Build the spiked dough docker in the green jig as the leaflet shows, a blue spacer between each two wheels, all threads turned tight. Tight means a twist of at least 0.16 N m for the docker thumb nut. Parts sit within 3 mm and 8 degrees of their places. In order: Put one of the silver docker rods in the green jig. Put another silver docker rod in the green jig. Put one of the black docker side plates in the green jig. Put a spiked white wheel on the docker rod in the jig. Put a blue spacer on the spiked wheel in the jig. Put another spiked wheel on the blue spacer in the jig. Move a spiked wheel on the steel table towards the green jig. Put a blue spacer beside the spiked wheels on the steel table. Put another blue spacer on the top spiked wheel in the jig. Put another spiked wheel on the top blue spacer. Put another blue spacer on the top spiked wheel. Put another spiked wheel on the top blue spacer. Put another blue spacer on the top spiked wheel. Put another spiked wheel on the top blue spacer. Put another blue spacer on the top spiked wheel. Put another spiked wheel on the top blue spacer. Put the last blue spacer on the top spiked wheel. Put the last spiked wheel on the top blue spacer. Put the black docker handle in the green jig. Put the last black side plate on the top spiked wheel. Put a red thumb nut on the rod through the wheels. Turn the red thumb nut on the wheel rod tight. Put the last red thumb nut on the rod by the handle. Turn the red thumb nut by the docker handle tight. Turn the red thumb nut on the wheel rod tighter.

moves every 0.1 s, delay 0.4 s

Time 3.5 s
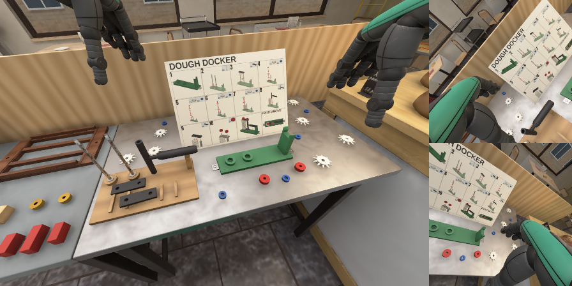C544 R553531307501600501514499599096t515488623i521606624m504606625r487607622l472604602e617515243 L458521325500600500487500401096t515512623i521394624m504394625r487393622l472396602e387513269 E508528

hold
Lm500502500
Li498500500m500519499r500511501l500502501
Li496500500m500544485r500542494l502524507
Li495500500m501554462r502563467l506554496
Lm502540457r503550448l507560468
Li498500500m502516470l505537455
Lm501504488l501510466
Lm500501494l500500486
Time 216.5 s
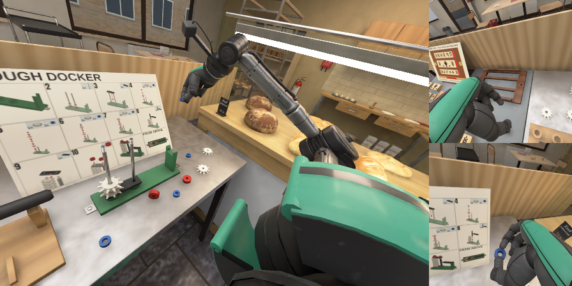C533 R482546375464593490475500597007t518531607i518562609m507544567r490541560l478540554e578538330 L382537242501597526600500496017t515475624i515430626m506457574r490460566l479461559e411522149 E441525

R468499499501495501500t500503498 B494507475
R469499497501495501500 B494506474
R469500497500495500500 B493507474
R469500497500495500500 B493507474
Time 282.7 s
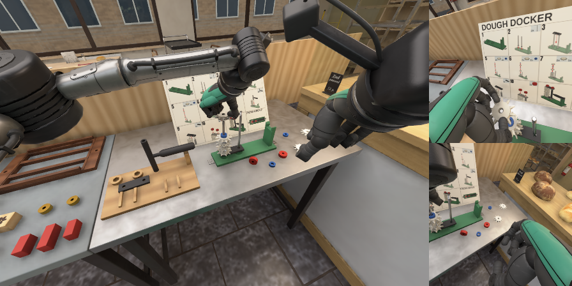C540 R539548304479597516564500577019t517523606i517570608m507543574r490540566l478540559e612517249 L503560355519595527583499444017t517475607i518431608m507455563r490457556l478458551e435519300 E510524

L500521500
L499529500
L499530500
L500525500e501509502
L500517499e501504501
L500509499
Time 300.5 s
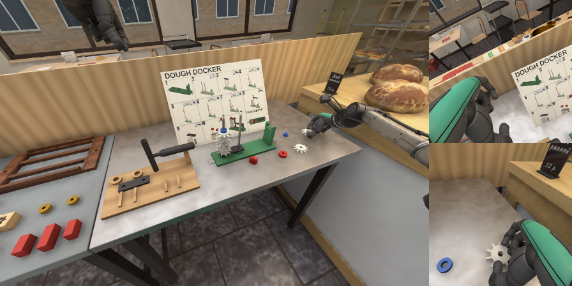C540 R596603388461590520544500590018t517523606i517570607m506544574r490540566l479540559e586549274 L447515358524597509535500406030t515484607i516422608m507457574r490460566l479461559e393513277 E510524

Rt500502499i500498499m500500502
Rt501504498i501495498m500500499r500501500l501500500
Rt500506498i501493497m500500497r500500497l501501497
R500494500m500500497r500500497
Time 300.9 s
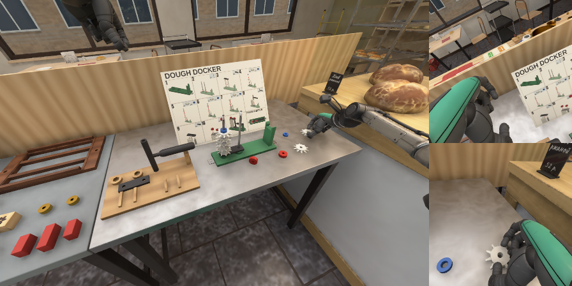C540 R596603388461590520544500590018t516522607i518567607m506544572r490540563l478540557e586549274 L447515358524597509535500406030t516484607i516422608m507457574r490460566l479461559e393513277 E510524

R500485499m500500497r500500497l501500497
R494477496m500500497r500500497l500500498
R483474490m500500497l500500498
R472474484m500500497r500501497l500500498e533486479
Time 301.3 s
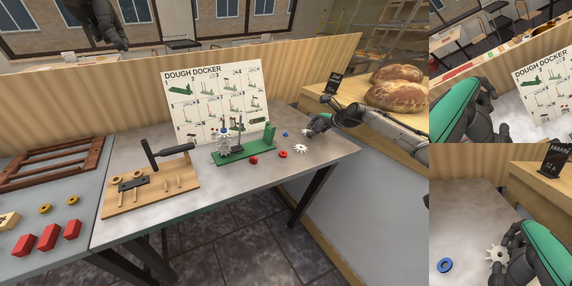C540 R596603388461590520544500590018t517523607i517567608m506543571r490540563l479540557e586549274 L447515358524597509535500406030t516484607i516422608m507457574r490460566l479461559e393513277 E510524

R464473479499501501500
R460473476499502501500m500500497r500501497l500501498
R459473476
R459472477499501500500
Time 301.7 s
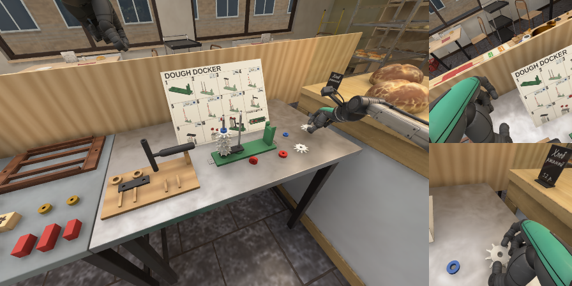C540 R591594385461590520545500589018t517523607i517567608m506544567r490540560l479540554e598545267 L447515358524597509535500406030t516484607i516422608m507457574r490460566l479461559e393513277 E510524

R459471477499502500500m500501498r500501499l500501499
R459472477
R459472477499501501500e501485500
R459471478499501501500
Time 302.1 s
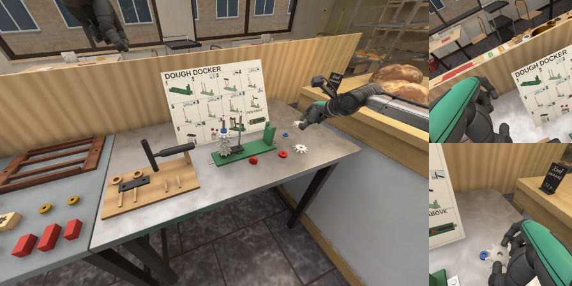C540 R575583376461590521547500588018t517523607i517567608m506544564r490541557l478541552e606539261 L447515358524597509535500406030t515484607i516422608m507457574r490460566l479461559e393513277 E510524

R459471478499502500500
R458471478
R458472477500501500500
R456474480500501500500e486486512
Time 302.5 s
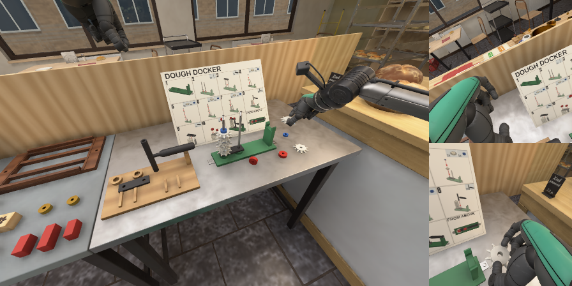C540 R558571366462590522550500587018t517523607i517567608m506545562r490542556l478541551e607533260 L447515358524597509535500406030t515484607i516422608m507457574r490460566l479461559e393513277 E510524

R453478484499502500500e480484516
R450483490499502500500e472484521
R448489496
R449494501499501500500
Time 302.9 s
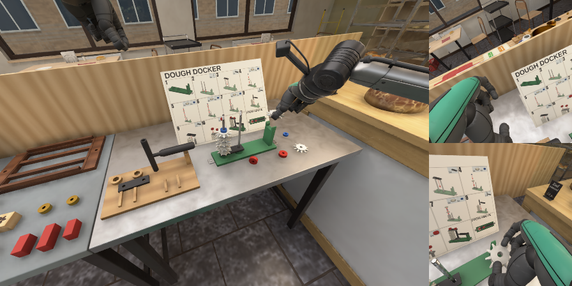C540 R541559357462590524552499585018t517523607i517567608m506545562r490542556l478541551e603528263 L447515358524597509535500406030t516484607i516422608m507457574r490460566l479461559e393513277 E510524

R451497504500502500500
R460502505
R473509503500501500500t498505497r499501499
R487510501e489500505
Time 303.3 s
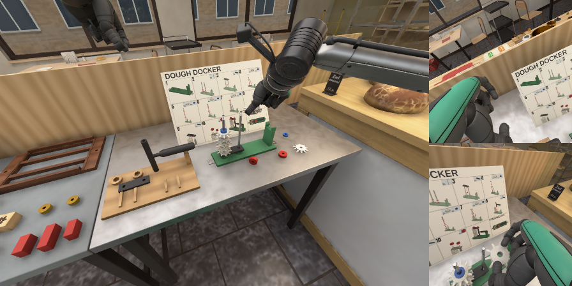C540 R519553354463590524554500584018t517523607i517567608m506545562r490542556l478541551e590524273 L447515358524597509535500406030t516484607i516422608m507457574r490460566l479461559e393513277 E510524

R496505500
hold
hold
hold
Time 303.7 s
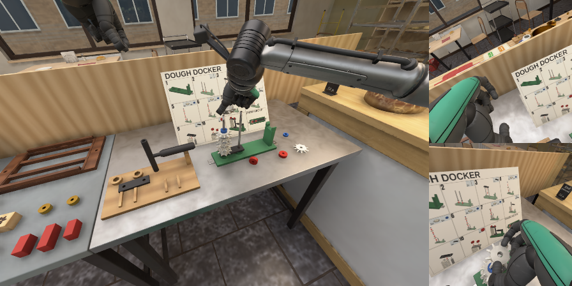C540 R505555355464590524556501583018t517523607i517568608m506545562r490543556l478541551e580524278 L447515358524597509535500406030t516484607i516422608m507457574r490460566l479461559e393513277 E510524

R500500500
hold
R500502501
R500504500
R500505500
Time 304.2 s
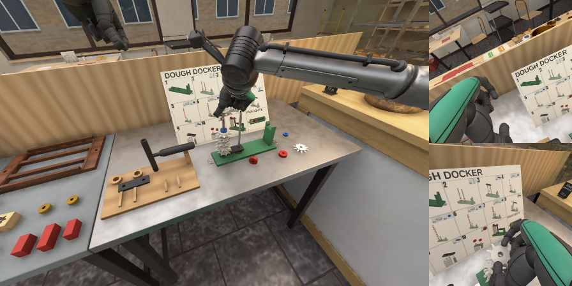C540 R504556355463590524556500583018t516523607i517568608m506545562r490543556l478542551e580523278 L447515358524597509535500406030t515484607i516422608m507457574r490460566l479461559e393513277 E510524

R500505499
R500504499
hold
R500500500
hold
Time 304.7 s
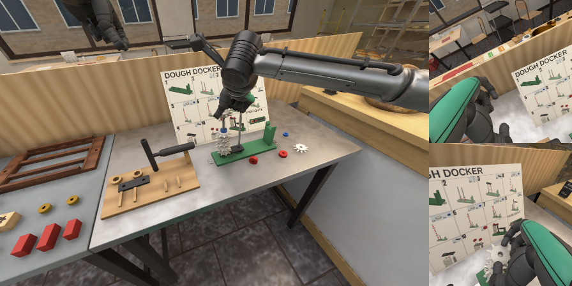C540 R504558356463590524556500583018t516523607i517568608m506545562r490543556l478542551e580524278 L447515358524597509535500406030t515484607i516422608m507457574r490460566l479461559e393513277 E510524

hold
R500512500
R500524500
R500526500
R500520499
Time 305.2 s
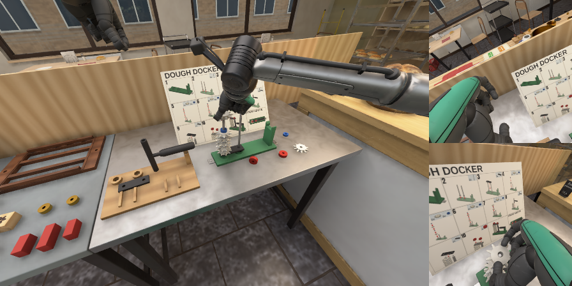C540 R504559356463590524556500583018t516523607i517568608m506545562r490543556l478542551e580525278 L447515358524597509535500406030t515484607i516422608m507457574r490460566l479461559e393513277 E510524

R500512499
hold
hold
hold
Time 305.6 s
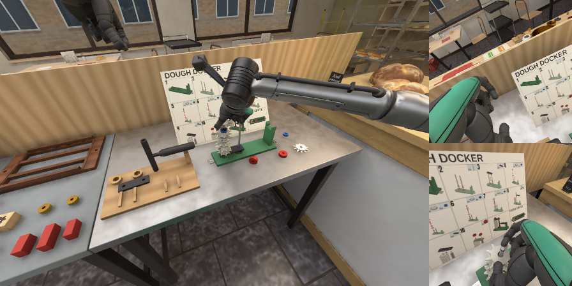C540 R504568356463590524556500583018t516523607i517568608m506545562r490543556l478542551e580529278 L447515358524597509535500406030t515484607i516422608m507457574r490460566l479461559e393513277 E510524

Rt500502499i501496499
Rt501500500i500499500
Rt500499500i500501500
Rt499498500i499502500
Rt499497500i500503500
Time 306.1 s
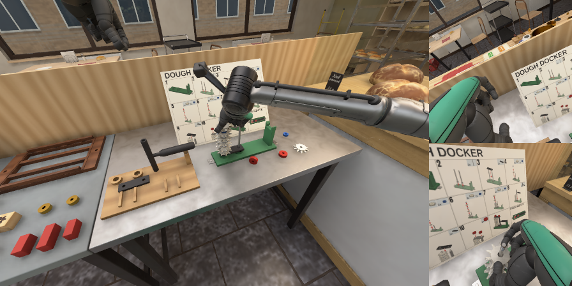C540 R504569356463590524556500583018t516523607i517568608m506545562r490543556l478542551e580530278 L447515358524597509535500406030t516484607i516422608m507457574r490460566l479461559e393513277 E510524

Rt499493500i499508499m500499505r500498504l500499502
Ri499508499m500498507r500499504l501498505
Rt500496500m500499509r500498507l500499504
Rm500500506
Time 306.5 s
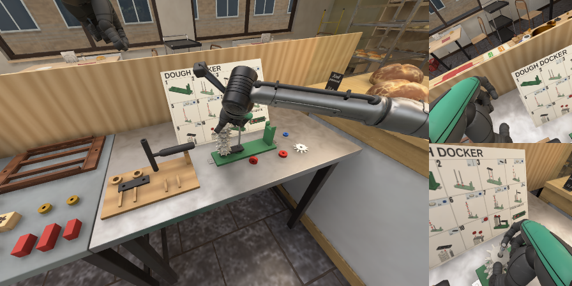C540 R504569356463590524556500583021t516521607i517570608m506545562r490543556l478542551e580530278 L447515358524597509535500406030t516484607i516422608m507457574r490460566l479461559e393513277 E510524

Rt501500500m500501504r500500503l500500502
Rr500500502
Rr500500502l501500502
Rm500500501r500500502
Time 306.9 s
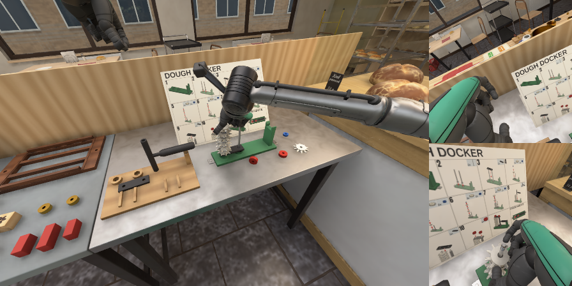C540 R504569356463590524556500583030t515515607i516578607m506543572r490540563l478540556e580530278 L447515358524597509535500406030t515484607i516422608m507457574r490460566l479461559e393513277 E510524

Rl500500502
R501494499l500500501
R504484497e503489498
R510475499l501499501
R517470503
R527473510500501500500
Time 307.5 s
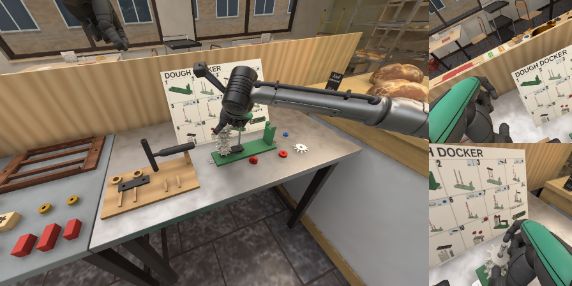C540 R504568355463590524556500583030t516516607i516578607m506544574r490541566l478540559e581530278 L447515358524597509535500406030t516484607i516422608m507457574r490460566l479461559e393513277 E510524

R540482517
R548489522e520498489
R551493523e519499489
R550498522e517502490
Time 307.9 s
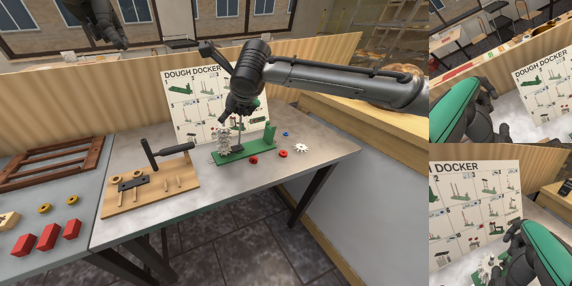C540 R511557357464590525556500583030t516516607i516578607m506544574r490541566l479539560e585525276 L447515358524597509535500406030t515484607i516422608m507457574r490460566l479461559e393513277 E510524

R549507521
R547517520500501499500
R543527518
R539535517
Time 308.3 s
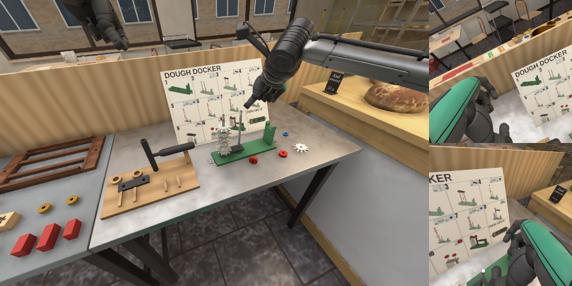C540 R532555366464590524556501583030t516516607i516578607m506544574r490541566l479539560e592525271 L447515358524597509535500406030t516484607i516422608m507457574r490460566l479461559e393513277 E510524

R537539516
R536539515e504515497
R535539515e502514498
R534539514e499515501
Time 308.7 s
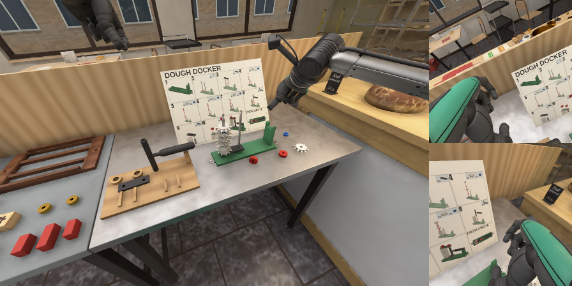C540 R550565374465590524557501582030t516516607i516578607m506544574r490541566l479539560e597531269 L447515358524597509535500406030t515484607i516422608m507457574r490460566l479461559e393513277 E510524

R530541513500501499500
R522538510
R512534505
R505524502
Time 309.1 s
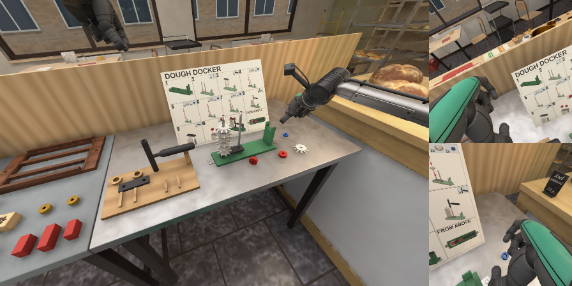C540 R566582381465591524557501582030t516516607i516578607m506544574r490541566l479539560e598538268 L447515358524597509535500406030t515484607i516422608m507457574r490460566l479461559e393513278 E510524

hold
R500502500
hold
hold
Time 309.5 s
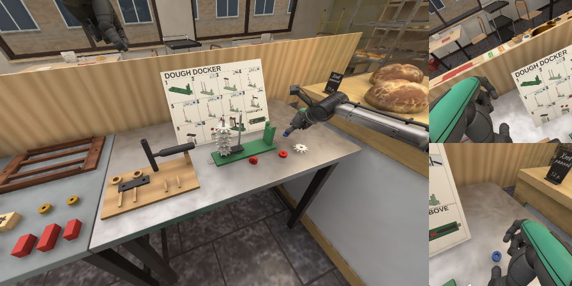C540 R572597383465591524557501582030t516516607i516578607m506544574r490541566l479539560e596545269 L447515358524597509535500406030t516484607i516422608m507457574r490460566l479461559e393513277 E510524

R500508504t500504499i500495500
R501516508
R501518507t501504499i501495500
R500514504t501504500i501496500
R500509500i500497500
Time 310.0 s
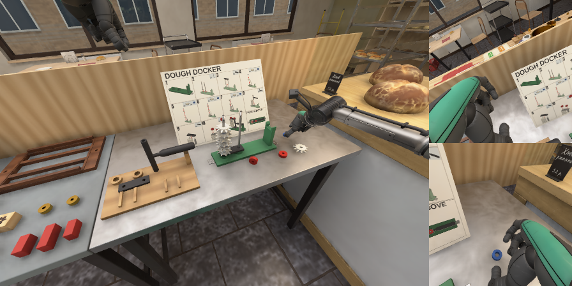C540 R572597384466591524558500582030t516516607i516578607m506544574r490541566l479539560e595546270 L447515358524597509535500406030t516484607i516422608m507457574r490460566l479461559e393513277 E510524

Rt500503500
hold
R500499500501500500500t499499500i500498500
Rt500501499i501496499m500500498r500500498l500501498
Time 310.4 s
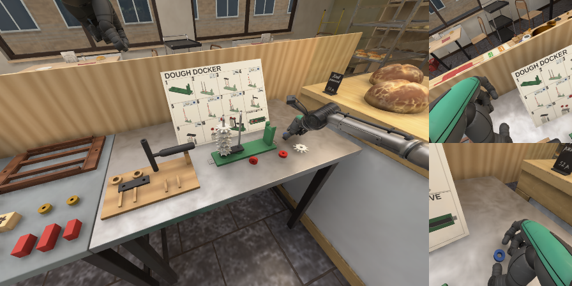C540 R573605386465591524557501582021t517521606i517571607m506544574r490541566l479539560e591549271 L447515358524597509535500406030t516484607i516422608m507457574r490460566l479461559e393513277 E510524

Rt500499500i500499500m499500500r500499500l501500500
Rt500502500i500498500m500500501r500500501l500500501
Rt501507501i500496501m500500501
Rt501511500
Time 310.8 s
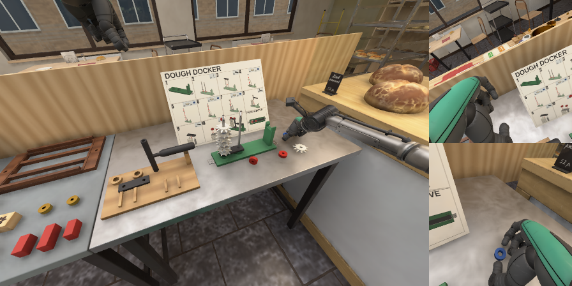C540 R573605386465591525557500582019t516523606i517569607m506544574r490541566l479539560e592549271 L447515358524597509535500406030t515484607i516422608m507457574r490460566l479461559e393513277 E510524

Rt501510500i501495500
Rt500505500i500495500
Rt499495499i500498499
Rt500497498i501496498m500500499r500500498l501500498
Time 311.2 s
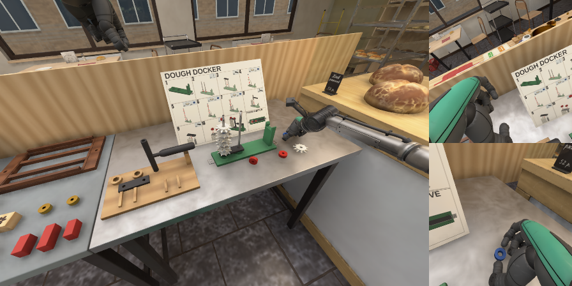C540 R573605386465591525557500582012t517527607i517565608m506543574r490540566l478539560e592549271 L447515358524597509535500406030t515484607i516422608m507457574r490460566l479461559e393513277 E510524

Rt501501498i501495497m500500497r500500497l501500497
R500498500i501495498m500500497r500500497
R500490500t501504499i501495499m500500497r500500497l501500497
R498480499t500505498i501494498m500500497r500500497e504488500
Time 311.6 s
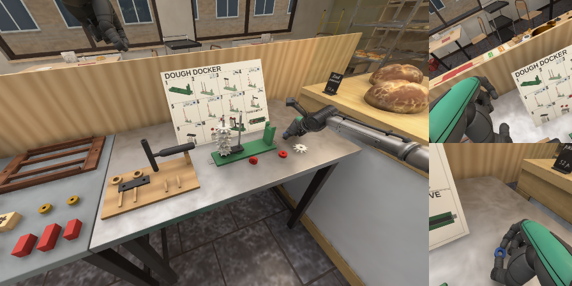C540 R573605386465591525557500582008t517530606i518563608m506543574r490540566l478539560e592549271 L447515358524597509535500406030t516484607i516422608m507457574r490460566l479461559e393513277 E510524

R492472496i501493498m500500497r500500497l501500498
R486468493m500500497r500500497l500500498
R478463490
R473459488m500500497r500501497l500500498
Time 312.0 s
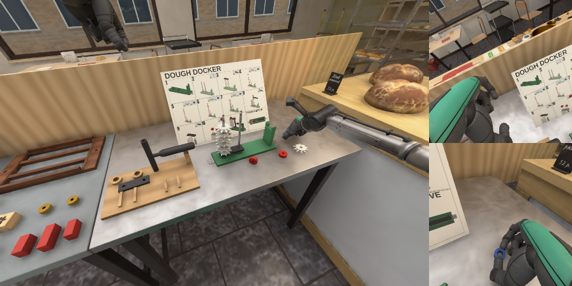C540 R573602386465591525558500582007t518530607i518561608m506543570r490540562l479539556e593547271 L447515358524597509535500406030t516484607i516422608m507457574r490460566l479461559e393513277 E510524

R471458487499500500500
R471457487m500500497r500501498l500501498e501479500
R470456487e499478501
R471457486e497480502
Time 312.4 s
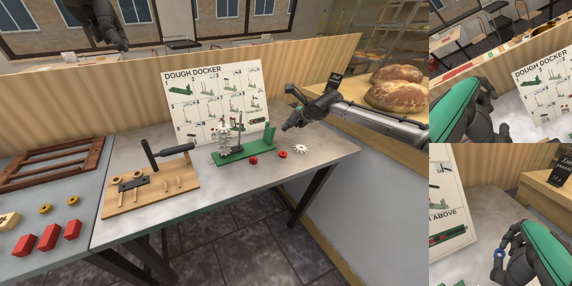C540 R565588383466590525558499582007t518530607i518561609m506543567r490540559l479539554e596540269 L447515358524597509535500406030t516484607i516422608m507457574r490460566l479461559e393513277 E510524

R470458486t499505497i501493496m500502499r500501499l500501499e494481503
R469459486
R465464485
R461471483r499501499l500501500
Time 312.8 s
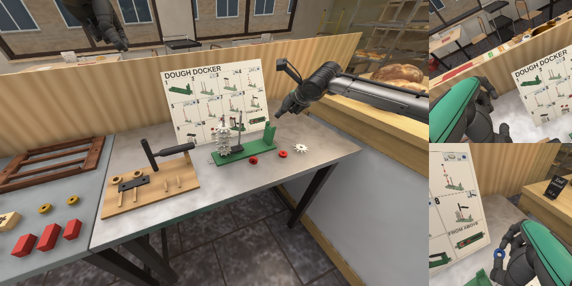C540 R553570377466591525558499581007t518530607i518561609m506543564r490541557l478540552e596532270 L447515358524597509535500406030t515484607i516422608m507457574r490460566l479461559e393513277 E510524

R456482480
R454493479e485490507
R453502479
R453506479
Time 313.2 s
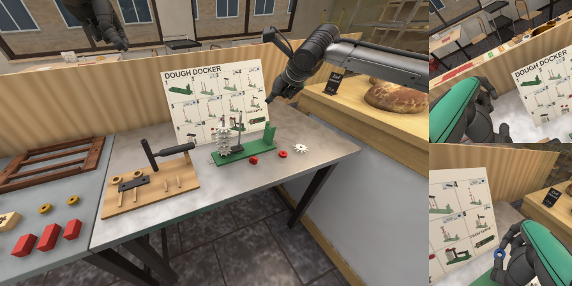C540 R539554371465590525558500582008t517530607i518561609m506545563r490542556l478541551e592525272 L447515358524597509535500406030t516484607i516422608m507457574r490460566l479461559e393513277 E510524

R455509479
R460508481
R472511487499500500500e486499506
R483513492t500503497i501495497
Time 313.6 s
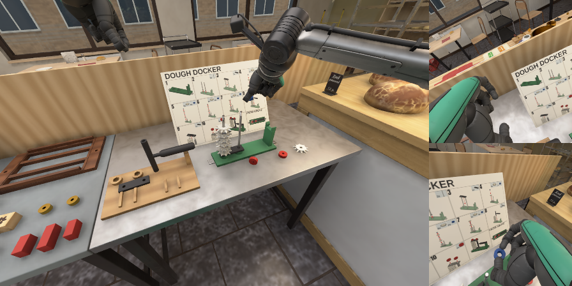C540 R520552363466590525558499581008t517530607i518561609m506545563r490543556l478542551e585523275 L447515358524597509535500406030t516484607i516422608m507457574r490460566l479461559e393513278 E510524

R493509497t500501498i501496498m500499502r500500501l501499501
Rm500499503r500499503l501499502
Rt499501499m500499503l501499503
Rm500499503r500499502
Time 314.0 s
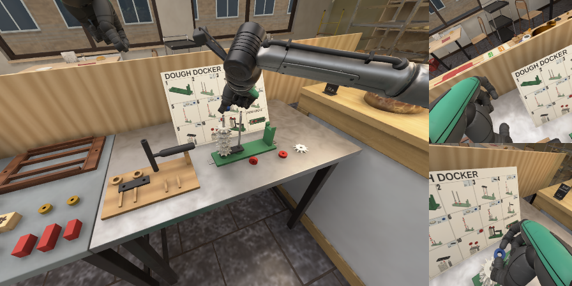C540 R505556356466591525558500581008t517530607i518561609m506545563r490543556l478542551e579523278 L447515358524597509535500406030t515484607i516422608m507457574r490460566l479461559e393513277 E510524

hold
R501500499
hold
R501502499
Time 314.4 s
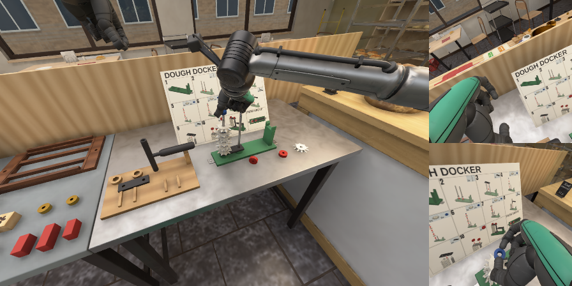C540 R504557356466591524558500582008t517530607i518561609m506544566r490542559l478541553e578523278 L447515358524597509535500406030t515484607i516422608m507457574r490460566l479461559e393513277 E510524

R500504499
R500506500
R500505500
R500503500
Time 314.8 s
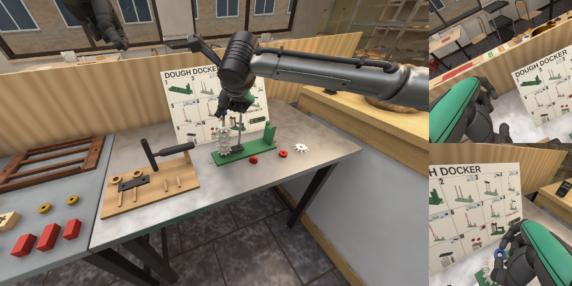C540 R504557355465591524558500582007t517530607i518561608m506544567r490541559l479541554e579523278 L447515358524597509535500406030t515484607i516422608m507457574r490460566l479461559e393513277 E510524

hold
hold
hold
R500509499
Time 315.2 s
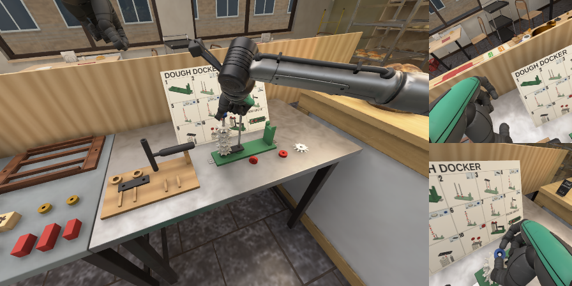C540 R504560355465591524558500582007t517530607i518561608m506544567r490541559l479541554e579524278 L447515358524597509535500406030t516484607i516422608m507457574r490460566l479461559e393513277 E510524

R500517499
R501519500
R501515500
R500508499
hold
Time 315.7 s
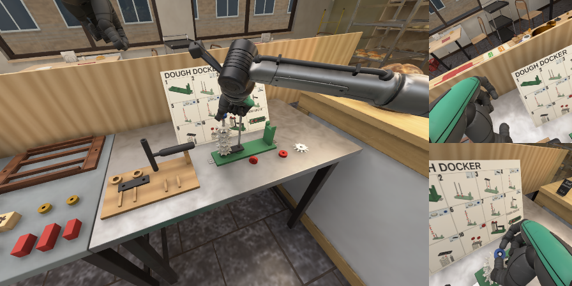C540 R504562355466591524558500582007t517530607i518561608m506544567r490541559l479541554e579526278 L447515358524597509535500406030t516484607i516422608m507457574r490460566l479461559e393513277 E510524

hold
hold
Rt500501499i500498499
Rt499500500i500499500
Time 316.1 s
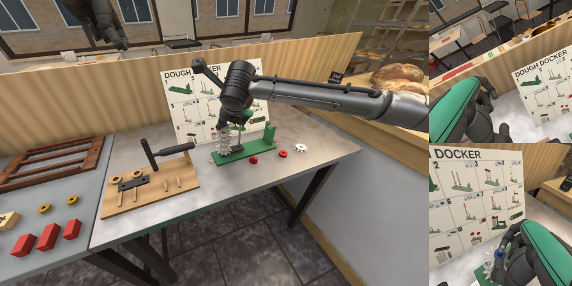C540 R504568355465591524558500582007t517530607i518561608m506544567r490541559l479541554e579528278 L447515358524597509535500406030t515484607i516422608m507457574r490460566l479461559e393513277 E510524

Rt500499500i500501500
Rt500498500i500502500
Rt500497500i500503500
Rt500492501i499509499m500500503r500500502l500500502
Rt499489500i498513499m500500505r500498503l500500503
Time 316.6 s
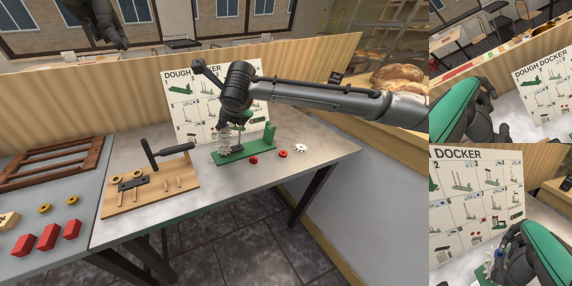C540 R504568355465591524558500582007t517530607i518561609m506544567r490541559l479541554e579528278 L447515358524597509535500406030t516484607i516422608m507457574r490460566l479461559e393513277 E510524

Rt499489501i498513499m500500505r500498503
Rt499494500r500499503
Ri499503500m500500502l500500502
Rt500500499r500500502
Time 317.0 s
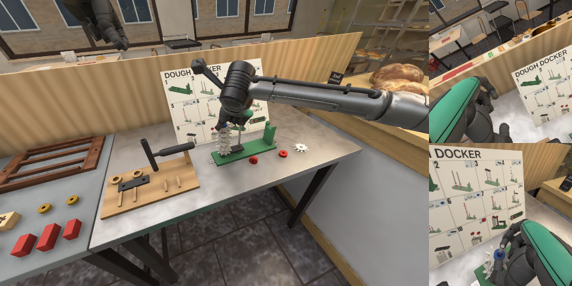C540 R504568355465591524558500582017t517524607i518568608m506543569r490541560l478541555e579528278 L447515358524597509535500406030t516484607i516422608m507457574r490460566l479461559e393513277 E510524

Rr500500502
Rl500499501
Rr500501501
Rl501499500
